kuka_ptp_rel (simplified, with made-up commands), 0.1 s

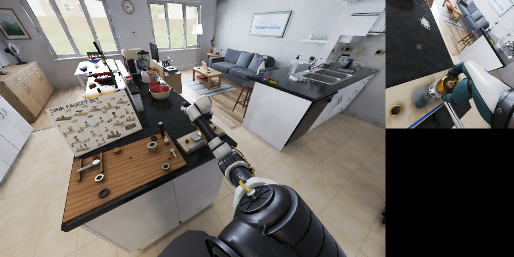R joints 31 37 84 6 -92 47, 507 -554 132, 1 1 -100, 53 -85 0, 41, tips 14 17 124, 24 73 126, 6 73 125, -10 41 57, -22 41 51. Torso joints 419. Base. Head -42 38. Camera 58 -63 624, 58 -52 -63, -67 -74 0

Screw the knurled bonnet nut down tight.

PTP_REL {A1 4.01, A2 -2.77, A3 -6.07, A4 -6.45, A5 -3.09, A6 7.65}
GRIP(26.4)
